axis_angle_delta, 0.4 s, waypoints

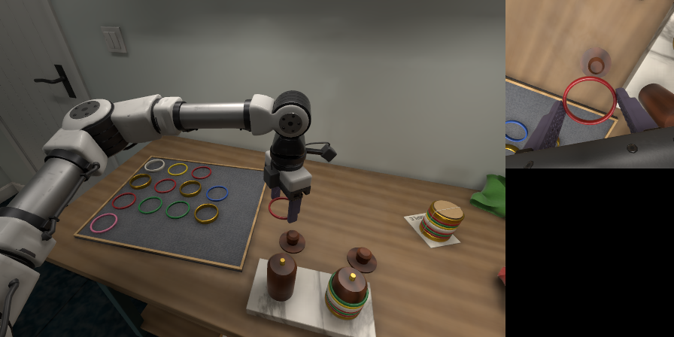R 684 -255 129, 1 1 -100, -73 -68 -1, 68. Base. Camera 285 -335 538, 75 29 -60, 34 -94 -2

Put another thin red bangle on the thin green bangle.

position: -10.4 -13.4 1.8; rotation: -0.74 0.06 -0.67 0.7; gripper: 6.0
base: 0.0 0.0 0.0
